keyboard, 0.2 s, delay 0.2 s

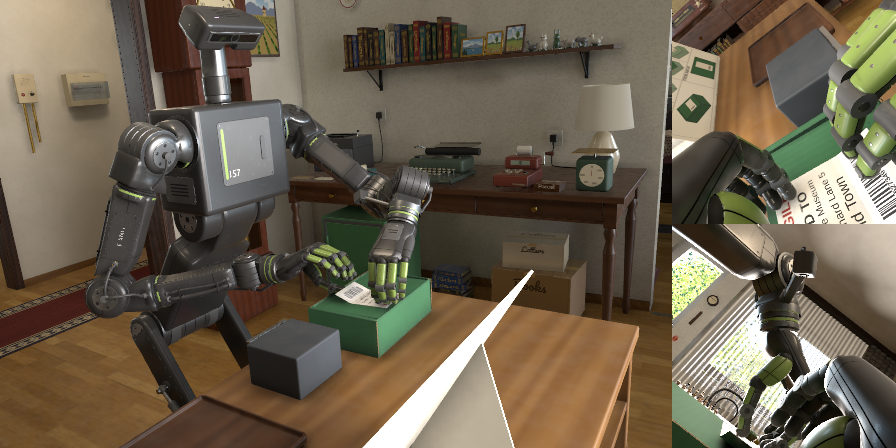R -10 387 1053, 77 49 -40, 47 -87 -17, 26, tips 16 23 125, 21 65 125, 4 64 125, -12 66 121, -28 67 110. L 66 402 1003, -2 100 -1, 47 2 88, 23, tips 19 -29 124, 21 -67 125, 4 -67 125, -13 -67 122, -27 -70 109. Base. Camera 490, -2 25 97, 100 7 0

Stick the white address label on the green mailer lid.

R> a3 w1 x5 thumb 0 1 0 L> z7 thumb -2 2 0 index 1 0 0
